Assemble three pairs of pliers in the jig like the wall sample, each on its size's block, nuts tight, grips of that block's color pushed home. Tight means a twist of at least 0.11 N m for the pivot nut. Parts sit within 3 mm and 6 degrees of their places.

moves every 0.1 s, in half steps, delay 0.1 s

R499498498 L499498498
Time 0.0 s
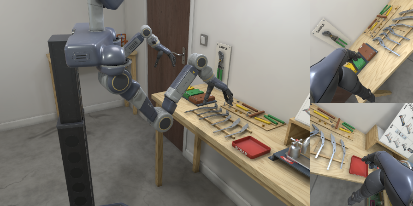C525 R576635545500600500598500521096t515488623i521606624m504606625r487607622l472604602e508642512 L518623657500600500402500479096t515512623i521394624m504394625r487393622l472396602e436624653

R499504498 L499504498
R499520498e500518500 L499518498e500520500
R497536497e500536500 L497534497e502536501
R499546498e500546500 L497544497e500546500
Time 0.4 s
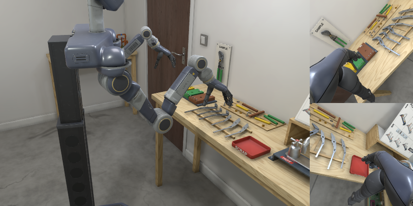C525 R576640545500600500598500521096t515488623i521606624m504606625r487607622l472604602e508646512 L518628656500600500402500479096t515512623i521394624m504394625r487393622l472396602e436628653

R499544498e500544500 L499544498e501544498
R499538498e502540501 L499538498e502540501
R499524496e505530503 L499524498e505528505
hold
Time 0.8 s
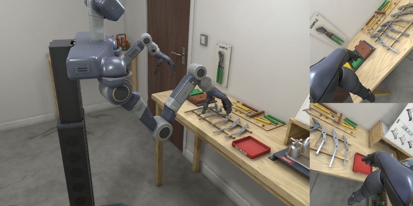C525 R577648545500600500598500521096t515488623i521606624m504606625r487607622l472604602e508655512 L518636657500600500402500479096t515512623i521394624m504394625r487393622l472396602e436637653

hold
hold
hold
hold
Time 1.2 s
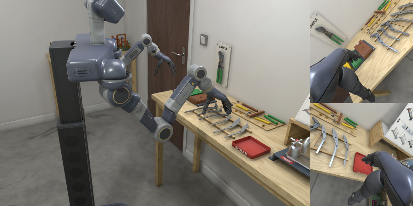C525 R577648545500600500598500521096t515488623i521606624m504606625r487607622l472604602e509655512 L518636657500600500402500479096t515512623i521394624m504394625r487393622l472396602e436637653

hold
Ri498500500m500487500r500495501
Ri496500500m500461491r500472499l501485506
Ri495500500m501443468r501440477l505454502
Rm502453453r502441452l507436478
Ri498500500m502476459r505465447l506452454
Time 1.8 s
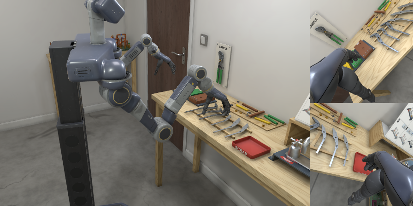C525 R577648545500600500598500521078t515488623i517605624m505557606r485560612l473573609e509655512 L518636657500600500402500479096t515512623i521394624m504394625r487393622l472396602e436637653

Rm501494478r502491467
Rl501499479
Rr500500497l500502494
R498496499t500506501i499494501l500501496 L487500501500496500500
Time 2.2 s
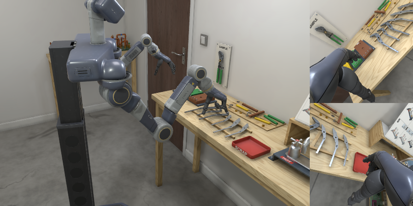C525 R577648545500600500598500521072t515488623i516605624m506544575r490540568l479538563e509655512 L518636657500600500402500479096t515512623i521394624m504394625r487393622l472396602e436637653

R498492501t500512501i499489501 L457508514499488504500
R496490501t500513501i500488501r500500499 L429518527498480506500
R495488503t500513500i500487500 L411528532498474508500
R497486503t500512500i500487500 L404538533497472510500e440526461
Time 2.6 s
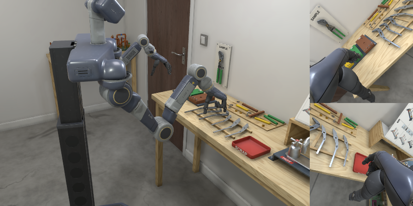C525 R576647545500600500598500521054t515500624i515593625m506544575r490540566l478539560e509654513 L508639661497600499405497469096t515512623i521394624m504394625r487393622l472396602e427641649

R498488501t500513500i500487500 L407546531497472512500
R498490501t500514500i500487500 L410552528495470511500
R499490502t500512500i500488500 L413560523495470511500
R499488504t500510500i500488500 L418566520496470509500e490558429
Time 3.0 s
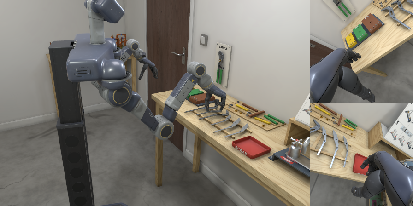C525 R576644547500600500598500521027t515517624i515575625m506544575r490540566l478539560e510653514 L485652669489599493417487446096t515512623i521394624m504394625r487393622l472396602e416649637

R497488503t500508500i500489500 L423570517496472509500e528576416
R498488501t500509500i500495500 L427578512494472509500e553578410
R498488501t500503500i500496500 L432584507494472509500e557568410
R497486503t500504500 L437588504494472509500e556554413
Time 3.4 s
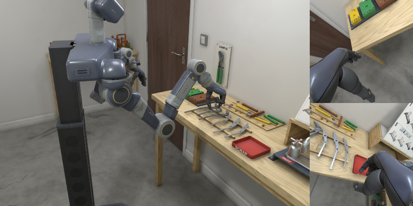C525 R576642548500600500598500521014t515526624i515566625m506544574r490540566l478539560e512651515 L471666672487598486429481432096t515512623i521394624m504394625r487393622l472396602e424665618

R497484505t500502499i500496499 L442592501492472508500e555540417
R497484503t501516496i502484495m500500498r500501498l501500498 L445596498492474506500e556532422
R497486503t500503499i500497499m500500499r500501500l501500500 L450598495494476507500e556524428
R497486503t501513497i502489497m500500498r500500498l500500498 L455600492494476507500e550516435
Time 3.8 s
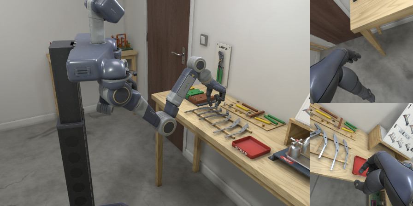C525 R576639549500600500598500521001t516534623i516557623m506544573r490540565l479539559e513649517 L458687672486596477445473421096t515512623i521394624m504394625r487393622l472396602e436673600

R497484503t499493502i498509503m500500501r500500501l500500501 L459600491494476507500e540508444
R497484503 L462602488495476505500e531504452
R497484505 L464602486495478505500e523502459
R497486505 L467604485495480505500e517500467
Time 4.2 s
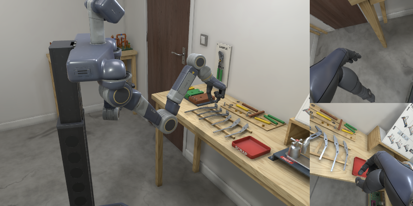C525 R576636550500600500598500521007t515531624i515562625m506544574r490540566l479539559e514647518 L450709669487594470462467414096t515512623i521394624m504394625r487393622l472396602e443674589

R497486503i500501500 L472604482493480502500
R498486501 L474604481493480502500
R498488501 L476602481495480503500
R498490501 L479602478496480501500
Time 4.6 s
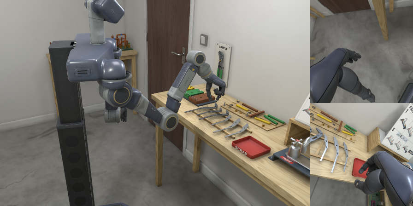C525 R575633552500600500598500521009t515529624i515563625m506544574r490541566l479539560e515645519 L444732666489592462476461411096t515512623i521394624m504394625r487393622l472396602e444674586

R498490501 L481604476496480501500
R498490501 L483604477496482501500
R498492501 L485604477496482501500
R498492501 L486604476496482501500
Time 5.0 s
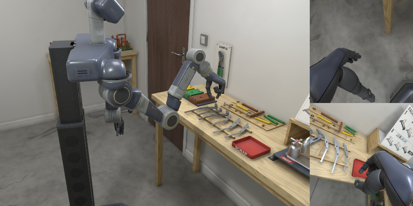C525 R575631553500600500598500521010t515529624i515563625m506544574r490541566l479539560e516643520 L440758660496590456491456411096t515512623i521394624m504394625r487393622l472396602e444674587

R498490501 L486602474496484501500
R498490501 L488596474496484501500
R498490499 L492584477496486501500
R498492499 L494562482498490501500
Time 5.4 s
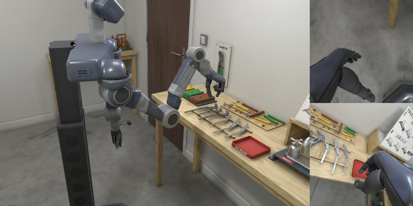C525 R575629553500600500598500521010t515529624i515563625m506544574r490541566l479539560e517642521 L438777656500588453501453412096t515512623i521394624m504394625r487393622l472396602e443674596

L497530489e489498520
hold
hold
L501498498
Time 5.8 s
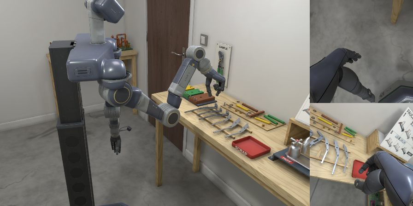C525 R575629554500600500598500521010t515529624i515563625m506544574r490541566l479539560e517642521 L437783654501588452504452412096t515512623i521394624m504394625r487393622l472396602e441673599

R499498498
hold
R497496497
L499498498
R497498495
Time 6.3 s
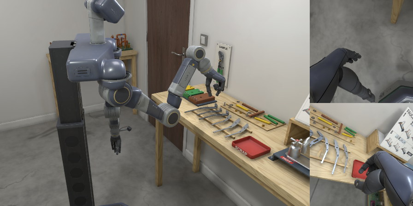C525 R575628554500600500598500521010t515529624i515563625m506544574r490541566l479539560e517641521 L437783654501588452504452412096t515512623i521394624m504394625r487393622l472396602e442673599

hold
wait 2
R499498498
R503496495501498498500
R508490492501496496500e511498489
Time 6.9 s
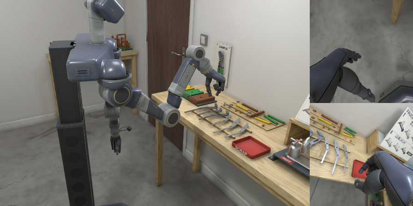C525 R575628553500600500598500521010t515529624i515563625m506544574r490541566l479539560e517641521 L437783654501588452504452412096t515512623i521394624m504394625r487393622l472396602e442673599

R516486488500496494500e518494480
R523482485500494492500e521492475
R528478480499490489500e523492469
R529476477497488487500e527492462
